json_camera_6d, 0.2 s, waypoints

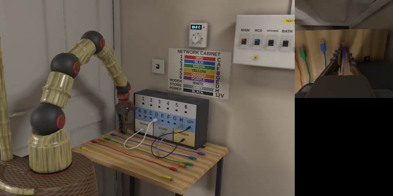R -141 194 1840, -1 93 37, 57 -30 76, 13. Camera 678, 1 -97 -25
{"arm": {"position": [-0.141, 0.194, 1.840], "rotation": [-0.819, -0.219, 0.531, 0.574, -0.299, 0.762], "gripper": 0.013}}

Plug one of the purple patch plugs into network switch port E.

{"arm": {"position": [-0.143, 0.188, 1.836], "rotation": [-0.819, -0.219, 0.531, 0.574, -0.299, 0.762], "gripper": 0.000}}
